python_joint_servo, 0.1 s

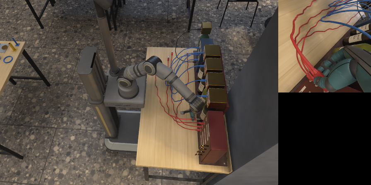R joints 12 37 -25 79 -150 -72 43, 487 -214 250, 14 -42 -90, 0 91 -42, 10, tips 13 26 104, 17 48 106, 4 49 104. Torso joints 576. Base. Camera 270 -793 1476, -9 52 -85, 100 8 -5
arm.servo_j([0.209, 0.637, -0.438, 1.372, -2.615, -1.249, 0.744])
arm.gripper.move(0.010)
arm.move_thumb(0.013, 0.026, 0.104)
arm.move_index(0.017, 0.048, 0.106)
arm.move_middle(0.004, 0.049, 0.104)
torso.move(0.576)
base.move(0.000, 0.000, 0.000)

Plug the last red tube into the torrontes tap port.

arm.servo_j([0.206, 0.674, -0.436, 1.318, -2.614, -1.263, 0.766])
arm.gripper.move(0.000)
arm.move_thumb(0.014, 0.039, 0.100)
arm.move_index(0.017, 0.037, 0.102)
arm.move_middle(0.004, 0.047, 0.103)
